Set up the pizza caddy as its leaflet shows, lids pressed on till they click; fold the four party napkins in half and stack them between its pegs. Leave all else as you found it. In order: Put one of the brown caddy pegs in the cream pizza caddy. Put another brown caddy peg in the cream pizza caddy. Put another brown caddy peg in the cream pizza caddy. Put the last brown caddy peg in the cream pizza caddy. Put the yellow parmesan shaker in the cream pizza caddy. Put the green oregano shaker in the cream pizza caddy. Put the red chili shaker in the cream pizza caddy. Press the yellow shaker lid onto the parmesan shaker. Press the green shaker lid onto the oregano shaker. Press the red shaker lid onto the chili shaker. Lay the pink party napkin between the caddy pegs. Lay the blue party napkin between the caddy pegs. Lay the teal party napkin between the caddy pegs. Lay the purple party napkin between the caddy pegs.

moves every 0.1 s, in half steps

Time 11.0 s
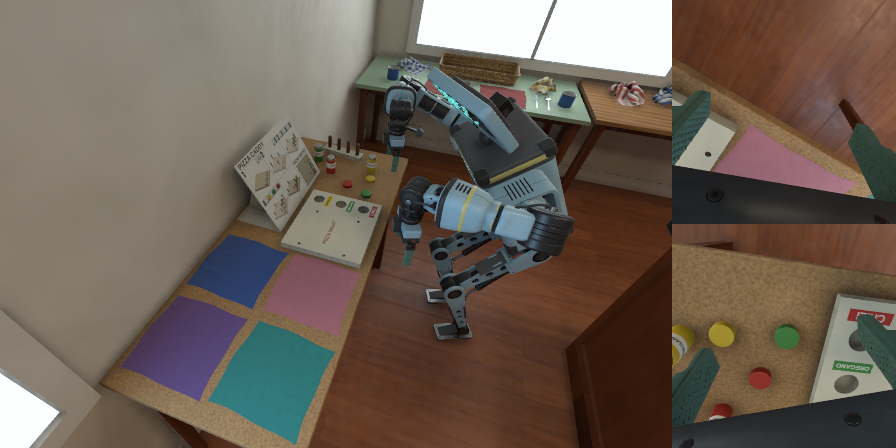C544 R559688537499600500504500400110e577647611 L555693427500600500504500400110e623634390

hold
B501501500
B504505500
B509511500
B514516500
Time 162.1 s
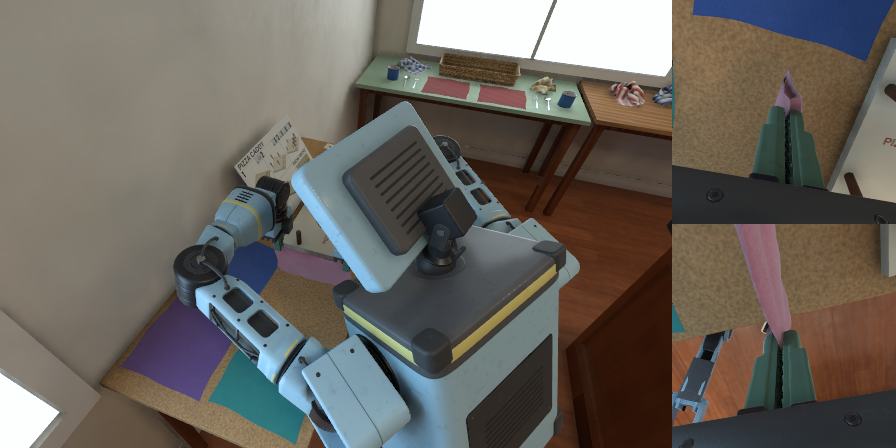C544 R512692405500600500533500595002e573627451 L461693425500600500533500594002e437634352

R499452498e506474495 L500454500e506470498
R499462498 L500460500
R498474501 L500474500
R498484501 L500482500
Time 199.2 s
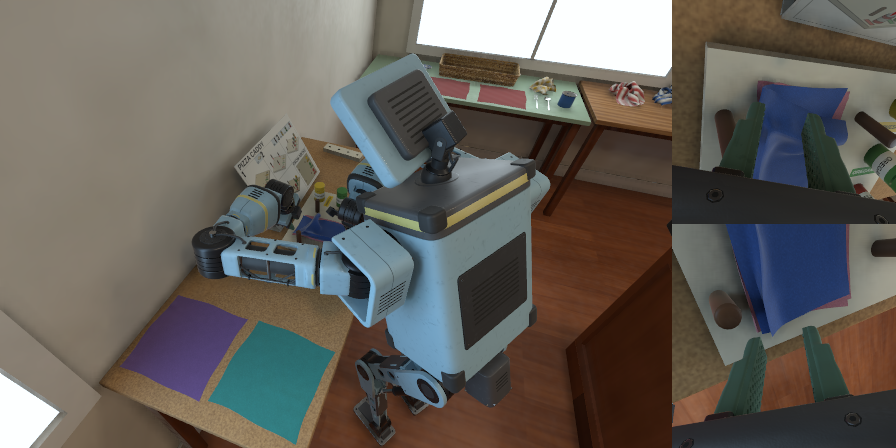C544 R522711452511593535530463588037e555640495 L466712472512593535529463588038e434649381

R499476496480500507500 L498474494480500507500e505470526
R498476494478500507509 L497472492476500508509e509466538
R498476491475500506500 L498472494474500509500
R498476491474500509506 L498474494474500509506
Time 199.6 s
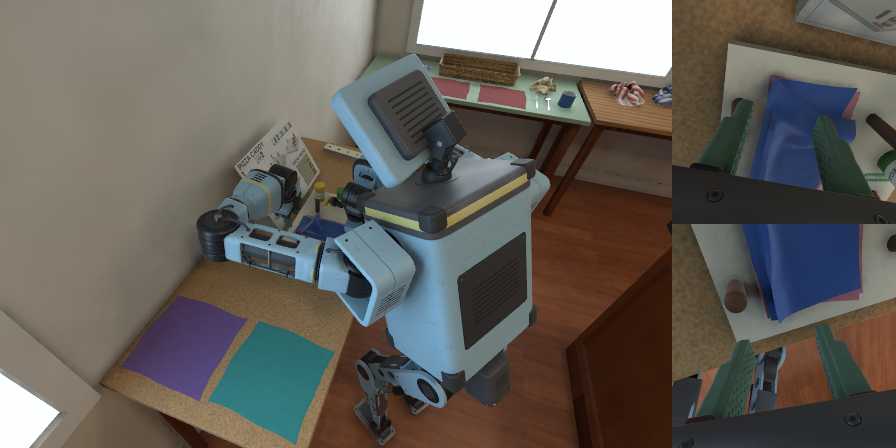C544 R522705451506598518531481593054e562639502 L466706471506598518531481593054e436643388

R498478494476500508500 L496474495476500508500
R499480496479500505504 L498478494479500508504
R496484495484500505500 L499482496485500506500
R496488495486500505500 L498486497488500504500
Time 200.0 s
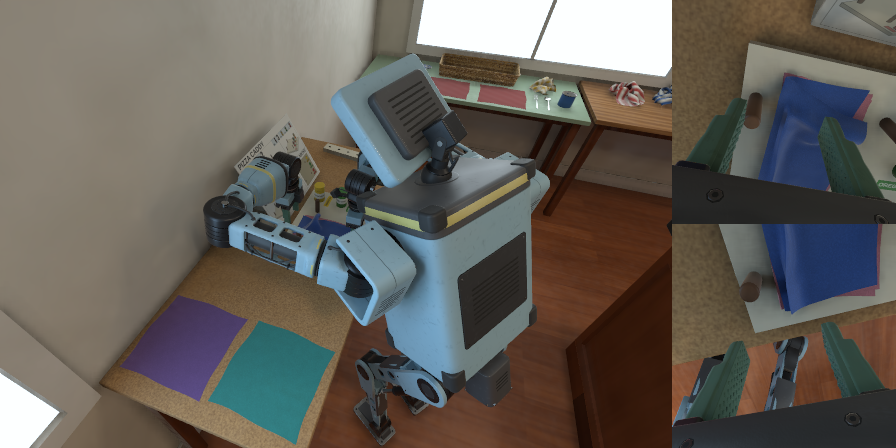C544 R522702450502600505532495595058e568641508 L466702470502600505532494595058e438638396

R500490497491500504500 L498488497490500503500
R502494499494500502500 L500492500494500502500
R499498498
L500500500498500501503
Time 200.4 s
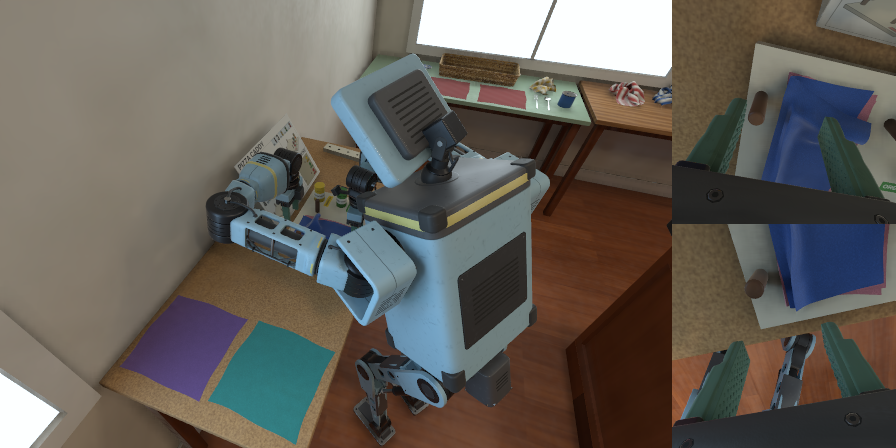C544 R522700449500600500532500595058e570642509 L465700470500600500532500595058e439637398

hold
hold
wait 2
R502502509 L505504504500504500493
R503506518 L511506512500508500478
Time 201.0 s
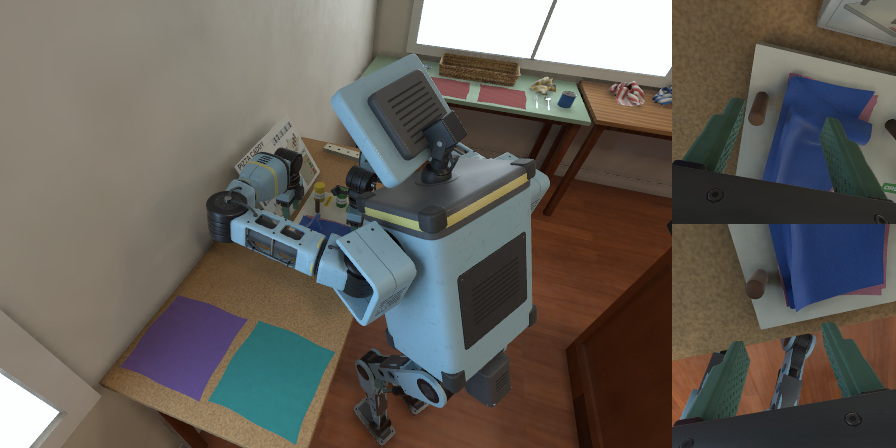C544 R522700450500600500532500595058e571642510 L466700470500600500533500594056e439637399

R506510528 L521510522500512500500
R508514541 L529514529500516500474
R510520554 L537520537500522500500e522508546
R511528562 L542526544500524500483e526510553
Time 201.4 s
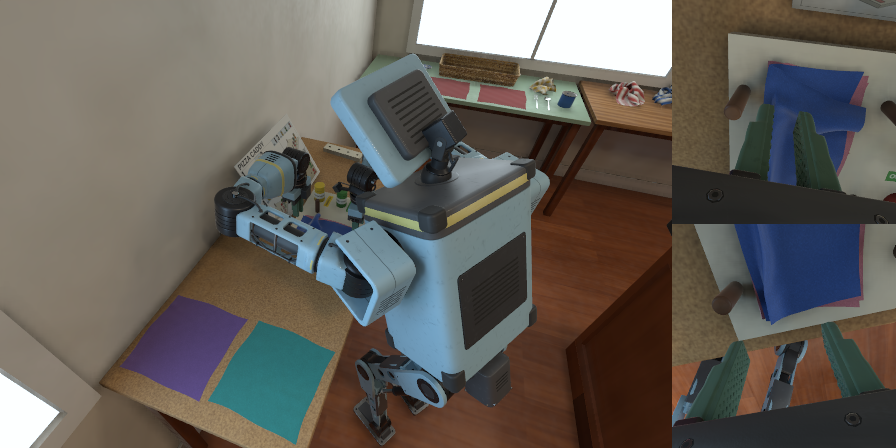C544 R523703459500600500532500595058e577644514 L472703476500600500544500590015e443639406

R509540553e537516520 L535540537500520500500e523518545
R508550534 L522552523502514499500e516524528
R502552516 L510552510502508499500
R500550503 L503552500
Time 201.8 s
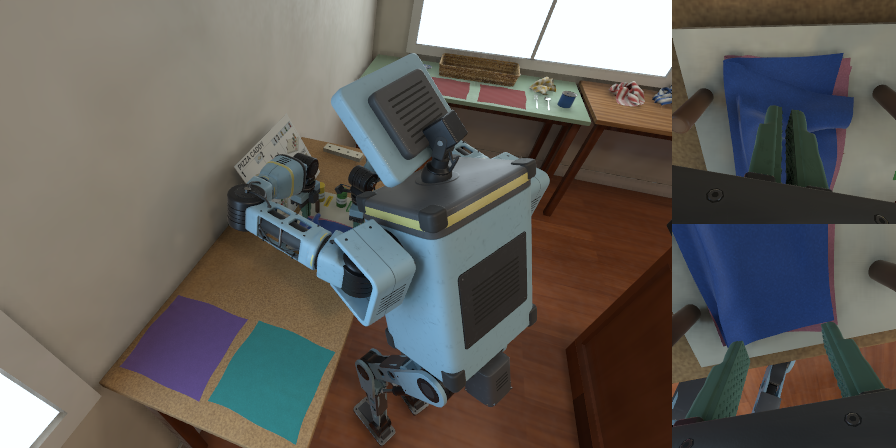C544 R525714467500600500532500595058e583649517 L477714482500600500554500584006e446643413

R500542500 L500546500
R500536500 L500536500
R500526500 L500526500
R502518499 L500518500
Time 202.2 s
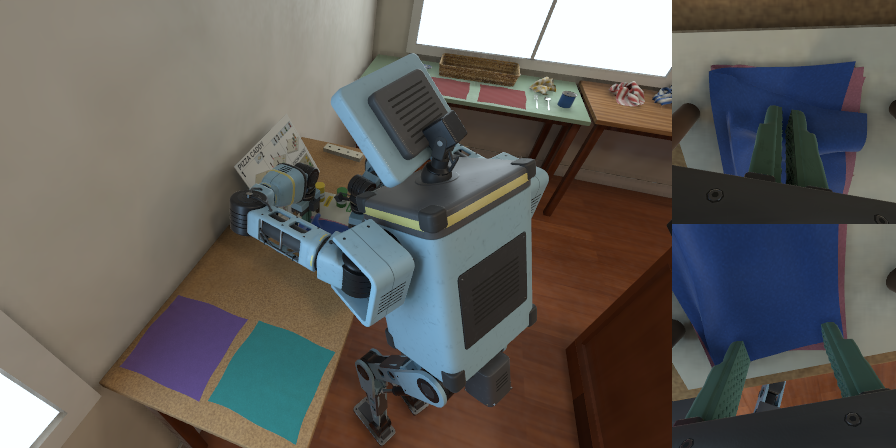C544 R524722467500600500532500595058e582653516 L477722482500600500554500584006e447648414

R500516500 L500516500
R500514500 L500514500
R500514500 L500514500
R500512500 L500512500
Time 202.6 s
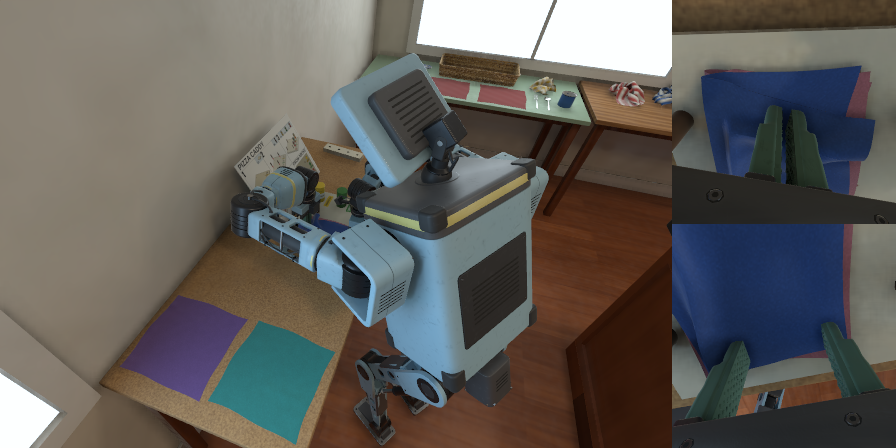C544 R524725467500600500532500595058e582655516 L477725482500600500554500584006e447650414

R500508500 L500508500
hold
hold
hold
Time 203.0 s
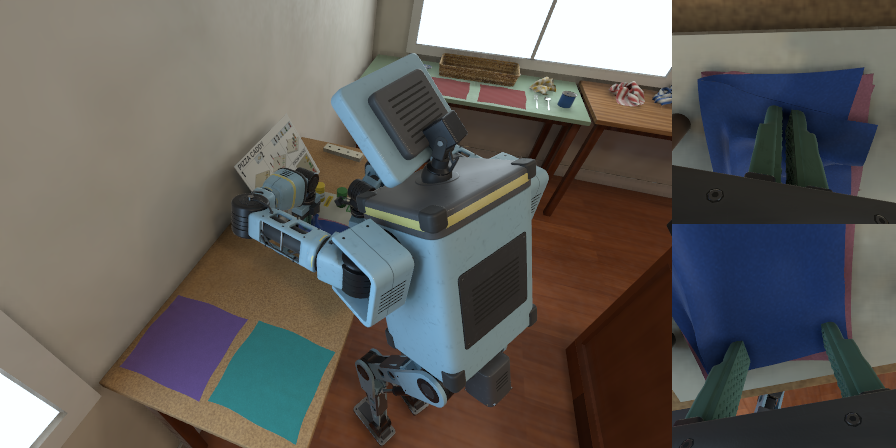C544 R524725467500600500532500595058e582656516 L477726482500600500554500584006e447651414

R500506500 L500502500
R500508500 L500504500
L498504501500496500500
L496502501500492500500
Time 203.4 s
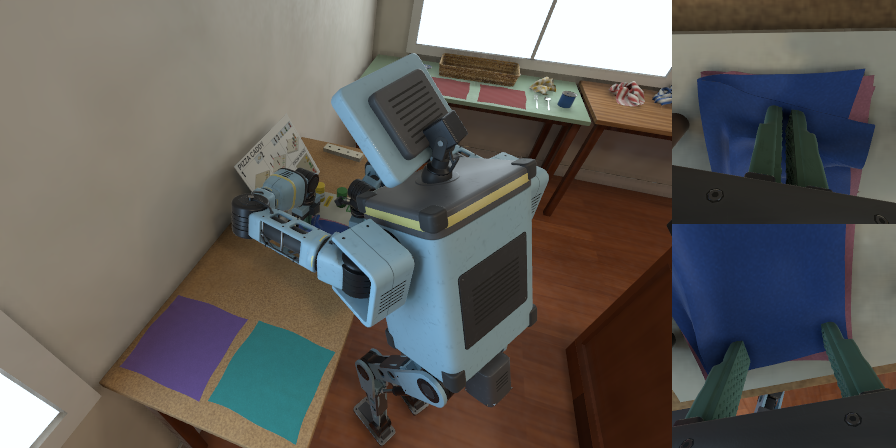C544 R524725467500600500532500595058e582656516 L477727482500600500553500585006e447651415

R500510500 L494502502500492500500
L493502500500492500500
L493502500500490500500
L493502500500490500500
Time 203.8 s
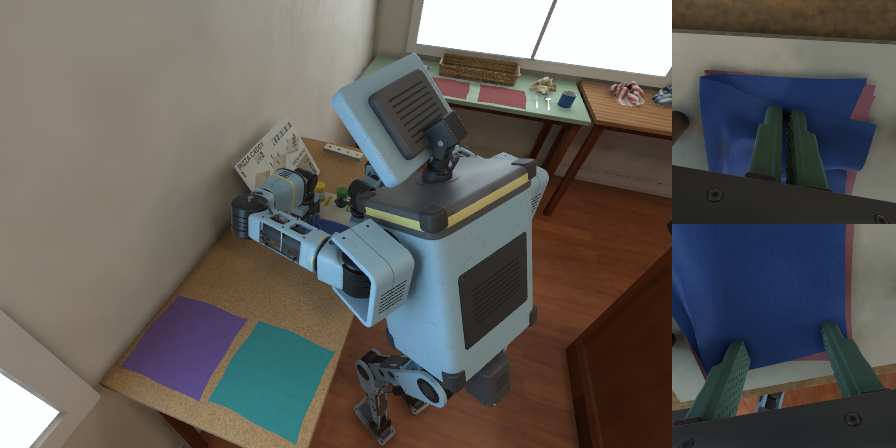C544 R524725467500600500532500595058e582656516 L476727482500600500547500588006e447651414

L494502502500490500500
L492502503500490500500
L491502502500490500500
L493502500500490500500e499494498
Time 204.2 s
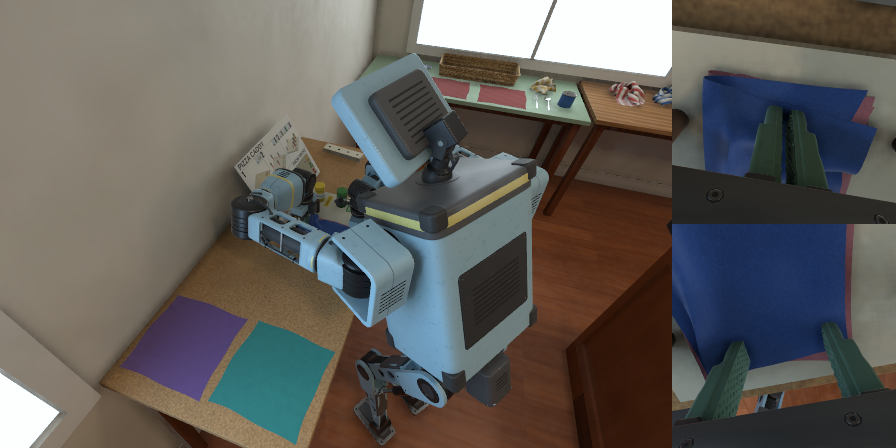C544 R524725467500600500532500595058e582656516 L475727482500600500541500591006e447651414

L493502500500492500500
L494504502500494500500
L497504502500496500500
hold
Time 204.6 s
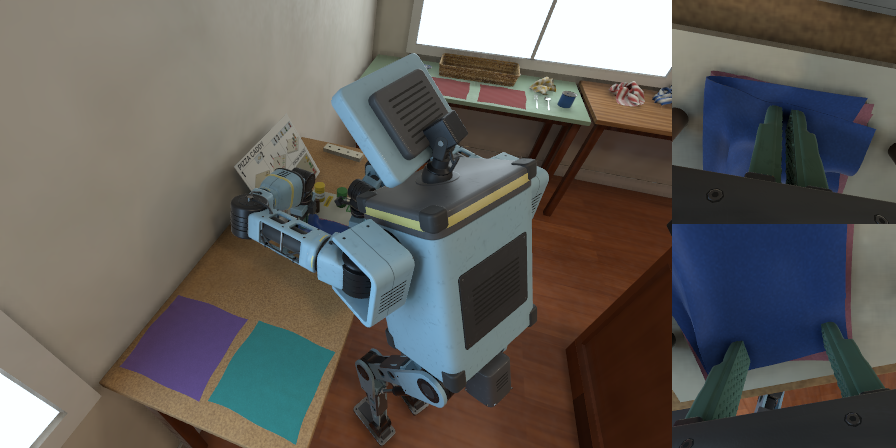C544 R524725467500600500532500595058e582656516 L475727482500600500536500593006e447651414

hold
L496502501500498500500
L493502500500494500500
L491504502500492500500
L491504502500490500500
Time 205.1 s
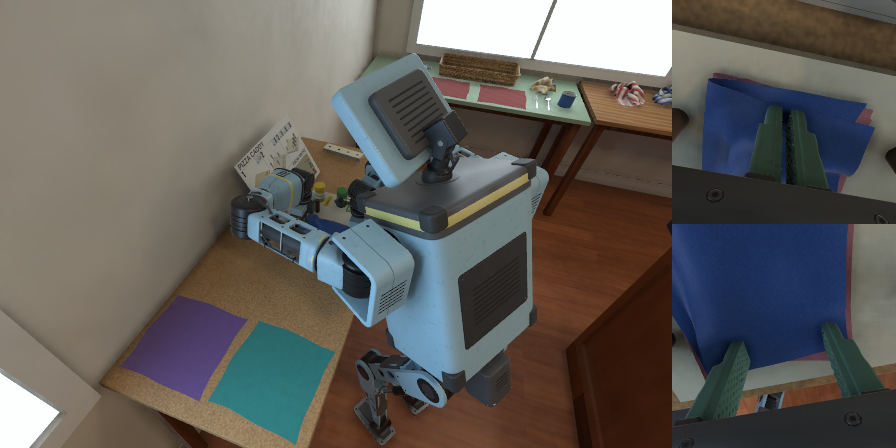C544 R524725467500600500532500595058e582656516 L474727482500600500533500594006e447651414

L490502503500490500500
L490504503498490501500
L491504502498490501500
L491504502500490500500
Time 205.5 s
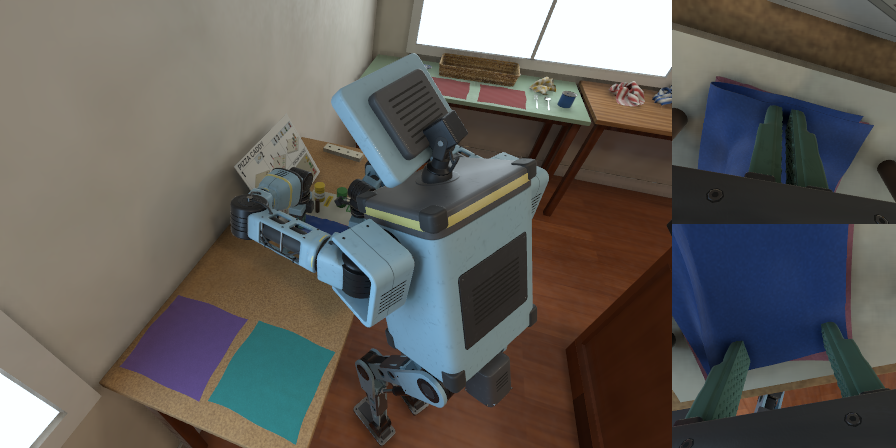C544 R524725467500600500532500595058e582656516 L472726483500600500526500597006e447651414

L490504503500490500500
L491504502500492500500
hold
hold
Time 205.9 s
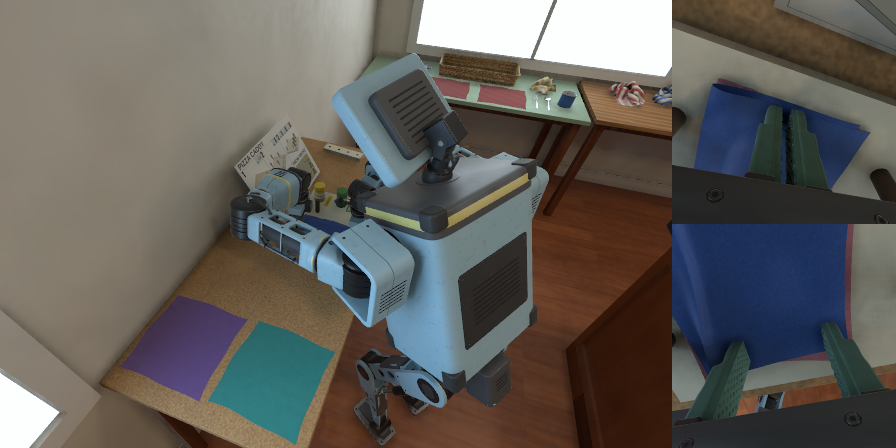C544 R524725467500600500532500595058e582656516 L471726483500600500520500598006e447651413

R500502500 L496496501
R500496500 L496488501
R500488500 L500482500
R500480500 L503476500500500500504
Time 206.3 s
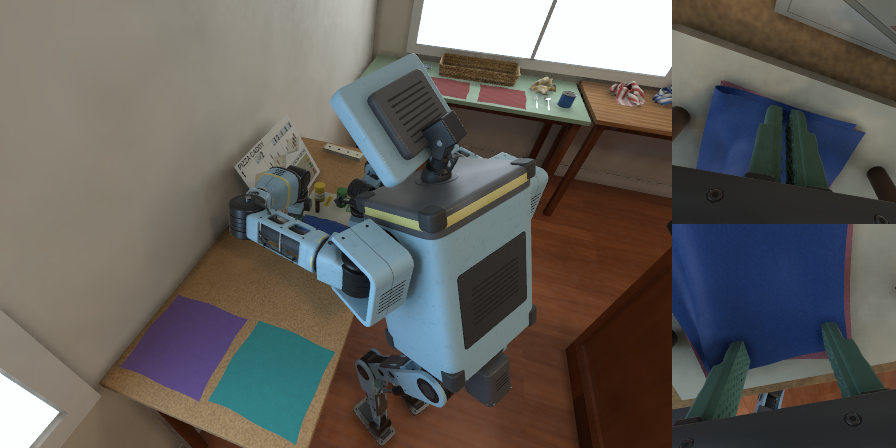C544 R524724467500600500532500595058e582655516 L471724483500600500520500598006e446650413

R500472500 L504472502
R500466500 L503468500500502500516
R500456500 L500456500500506500500e498468497
R500446500 L500444500500508500520
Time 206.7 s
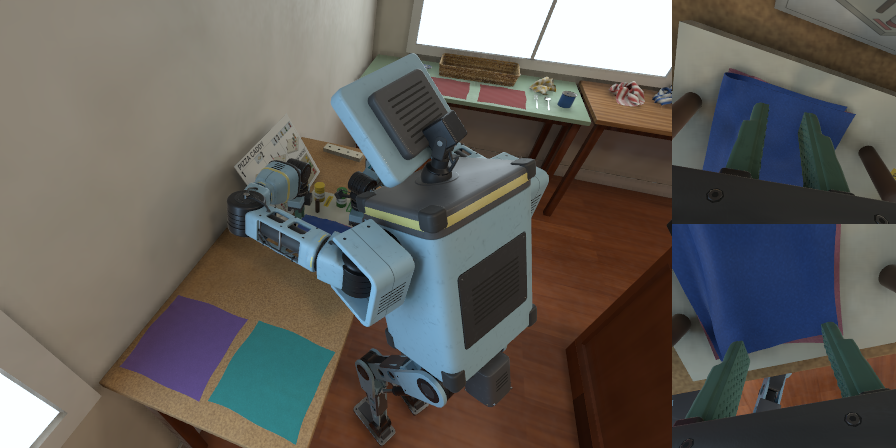C544 R524716467500600500532500595058e583651517 L471717483500600500522500597025e446645412

R500436500 L500436500500510500500
R499434498e501456502 L500434500500510500516
R500442500 L500442500500508500500
R500454500 L500454500498506501504
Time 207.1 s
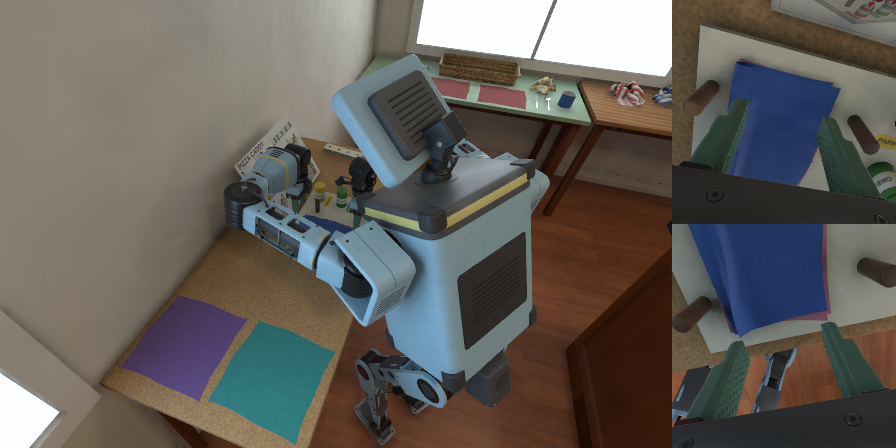C544 R525703467500600500532500595058e583642517 L471703483500600501529499596056e445639411

R498468501 L500468500500504500500
R498480501 L500482500500504500500
R499490498 L500492500
hold
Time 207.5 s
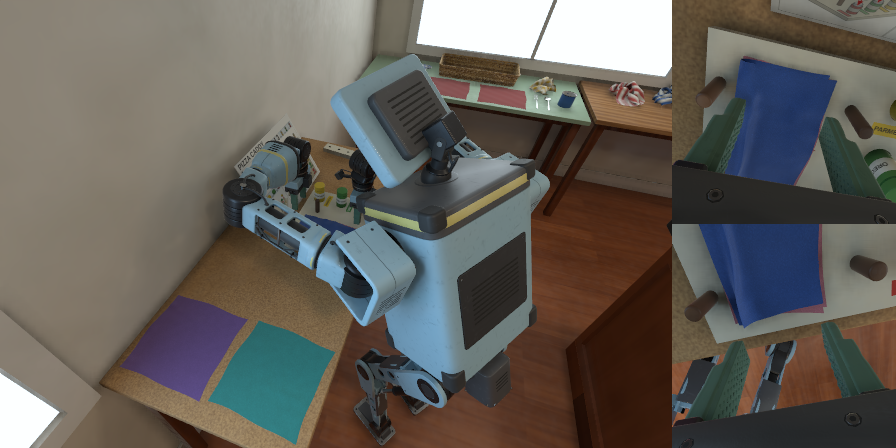C544 R524698467500600500532500595058e583640517 L471698483500600500532500595060e445637411

hold
hold
B499501501
B497504505
B494508511
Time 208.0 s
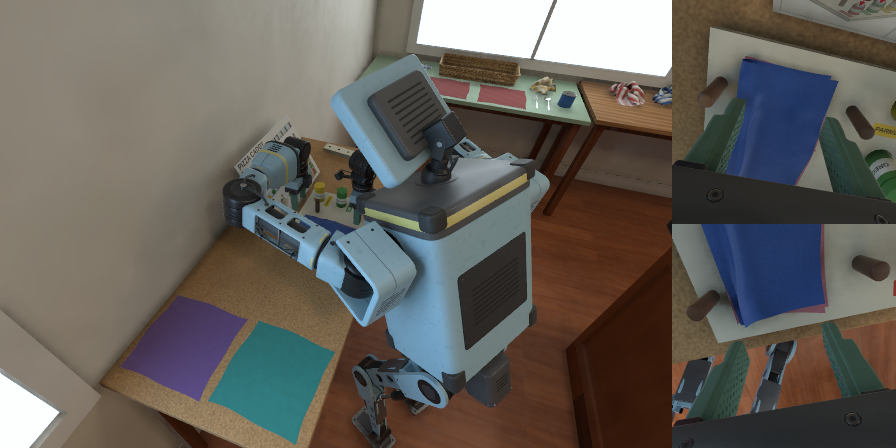C544 R524698466500600500531500595058e582640516 L471698482500600500531500595060e445637410

B491513517
B488517522
R499500498 B484521527
B481524532
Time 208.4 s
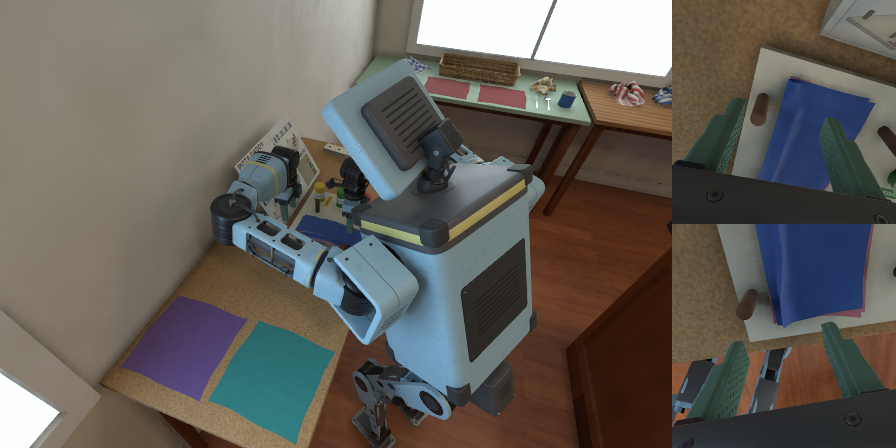C544 R516698454500600500525500597058e571640508 L462698466500600500525500597060e442637392

B479527536
B477529539
B476532542
B474534544
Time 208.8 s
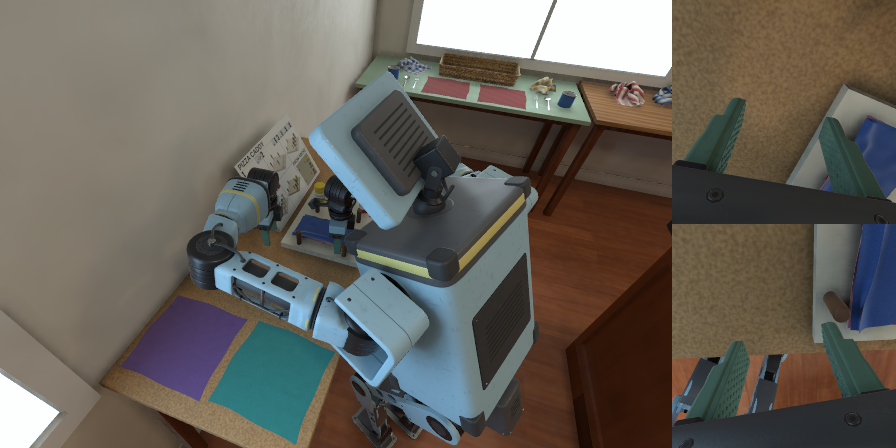C544 R505698430500600500513500599058e553640490 L450698436500600500513500599060e438637360

B473535546
B472535548
B472535548
B472535548
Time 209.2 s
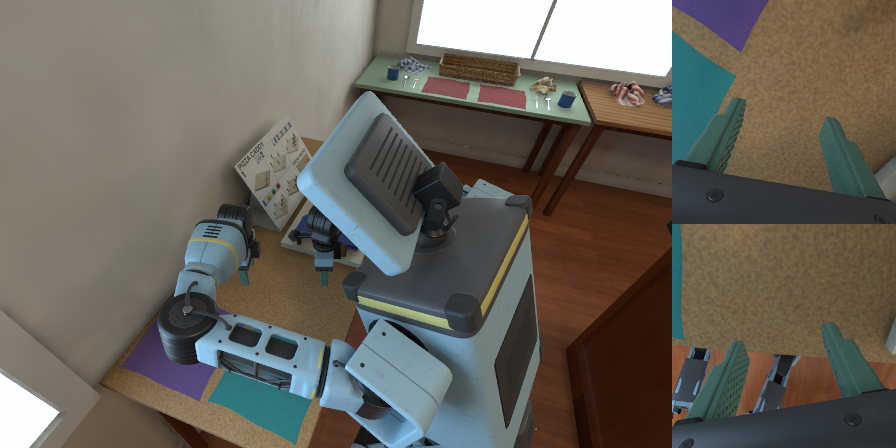C544 R495698400500600500498500600058e534640467 L440698398500600500498500600060e440637321

B472535547
B473534545
B475533543
B477530540
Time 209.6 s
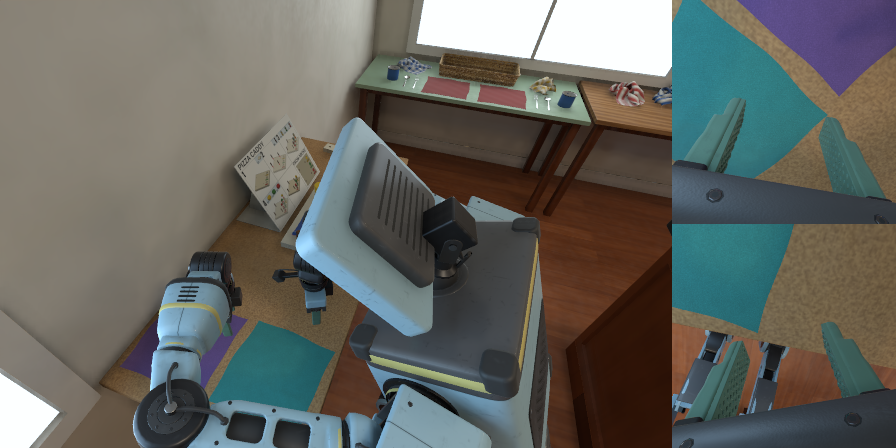C544 R491698370500600500484500599058e519640441 L436698360500600500484500599060e446637284

B479527536
B481524532
B484521528
B487518524
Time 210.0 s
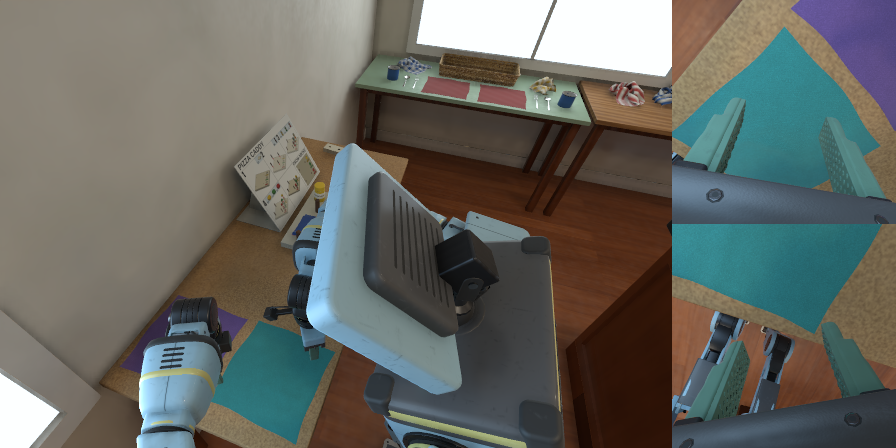C544 R490697348500600501474500597058e511640422 L436698332500600500474500597060e454637258

B490514518
B493509512
B496505507
hold
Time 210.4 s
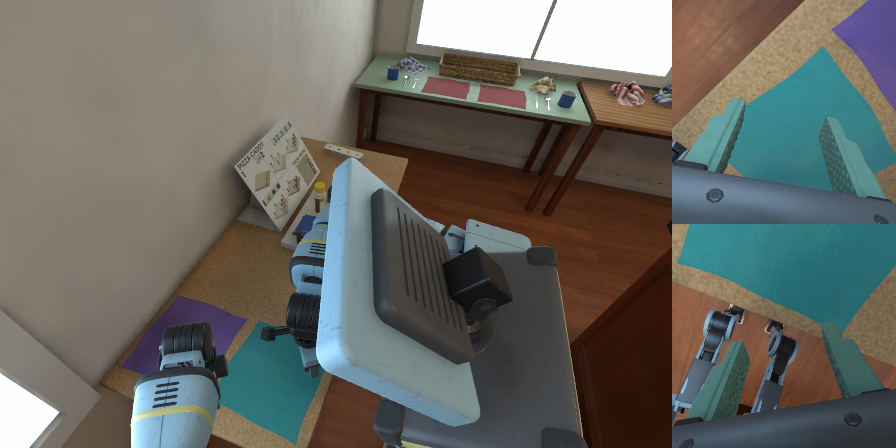C544 R490698339500600500470500595058e508640414 L437698321500600500470500596060e458637248

hold
hold
hold
hold
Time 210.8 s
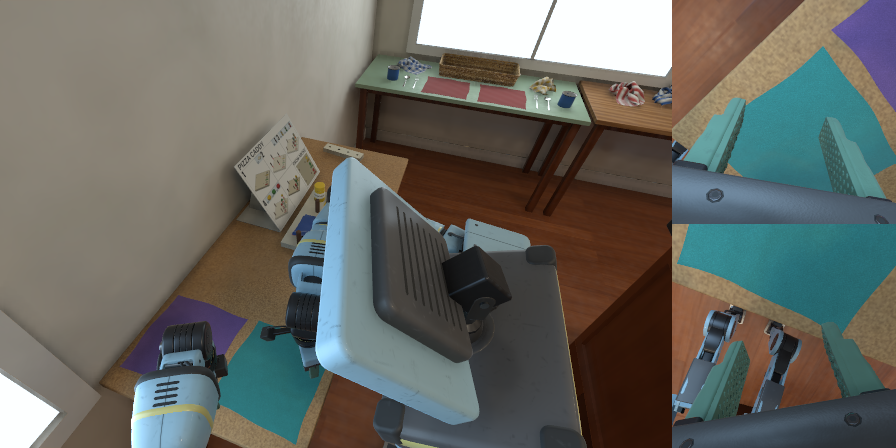C544 R490698339500600500470500596058e508640414 L437698321500600500470500596060e458637248

R500500503500498500500 L502500499500498500497
R499500508500494500493 L502500499500494500500
R496498515500488500500 L504498499500488500494
R495498521500484500490 L508496497500484500487
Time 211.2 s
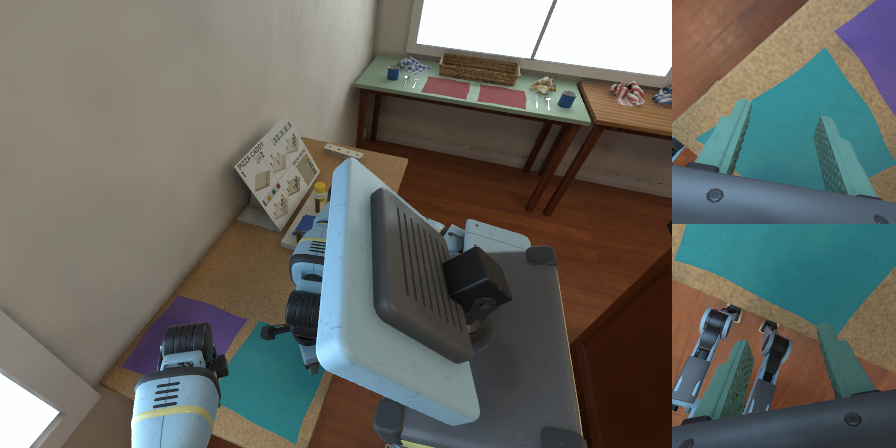C544 R489698340500600500467500594051e509640415 L437698321500600500467500594051e458637247

R494498529500478500500 L509496496500478500500
R492498536500474500500 L512498496500474500500
R488496541500470500500 L516498495500472500500
R486496545500468500500 L519496496500468500500
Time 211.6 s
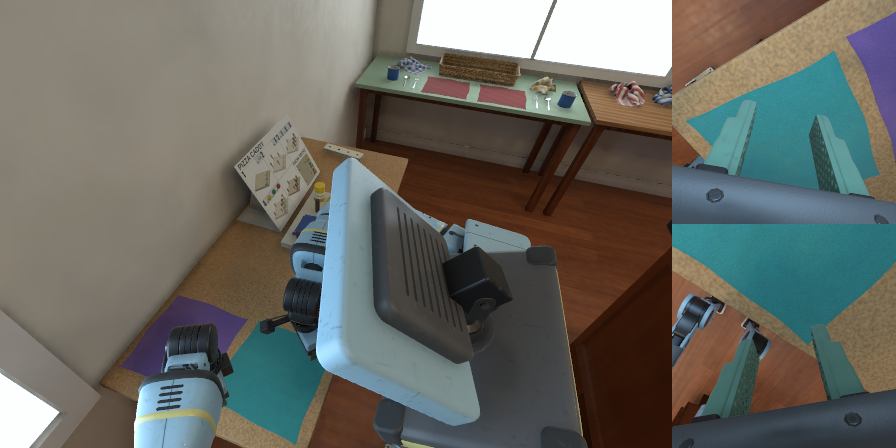C544 R487697348500600500448500585043e513640421 L440697320500600500449500586044e458636246

R486496545499468498500 L522496496500468500500
R483498545499468498500 L522498496499468498497e502488496
R482498543500468500500 L523498498499468498497
R479496543501468502500 L526496501500468500500
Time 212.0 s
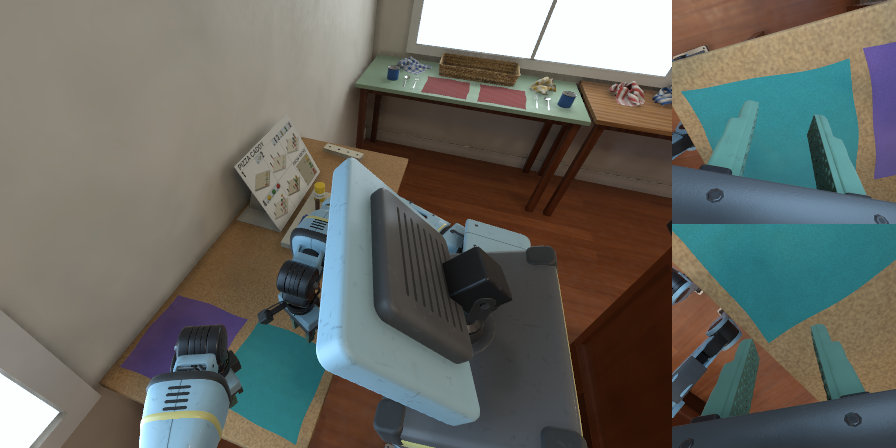C544 R484696358500600500429500570043e518641428 L445696319500600499429500570041e459634245

R478496541500468500500 L527496503502468499500
R479496538500468500500 L525496504502468499500
R479496535500470500500 L525498504500470500500
R480498530500474500500 L526498505500472500500
